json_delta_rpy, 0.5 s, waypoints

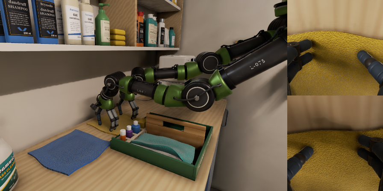R 770 54 20, 0 0 -100, -100 9 0, 71, tips 0 -44 145, 12 44 147, -12 44 147. L 785 218 21, 0 0 -100, 99 -16 0, 72, tips 0 45 145, 12 -45 147, -12 -44 146. Base. Camera 292 811 386, 43 -86 -27, -89 -45 2

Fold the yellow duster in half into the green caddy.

{"right": {"position": {"x": -0.2, "y": 0.2, "z": -0.3}, "rotation": {"roll": 0.0, "pitch": -0.3, "yaw": 0.1}, "grip": 0.57, "thumb": {"thumb_x": 0.0, "thumb_y": -1.1, "thumb_z": 1.1}, "index": {"index_x": 0.0, "index_y": -0.9, "index_z": -1.0}, "middle": {"middle_x": 0.0, "middle_y": 0.7, "middle_z": 0.0}}, "left": {"position": {"x": -0.2, "y": 0.0, "z": 0.1}, "thumb": {"thumb_x": 0.0, "thumb_y": 0.2, "thumb_z": 0.0}, "index": {"index_x": 0.0, "index_y": 1.0, "index_z": 0.0}, "middle": {"middle_x": 0.0, "middle_y": 0.2, "middle_z": 0.0}}, "base": {"forward": 0.0, "left": -0.2, "turn_left": 0.0}}
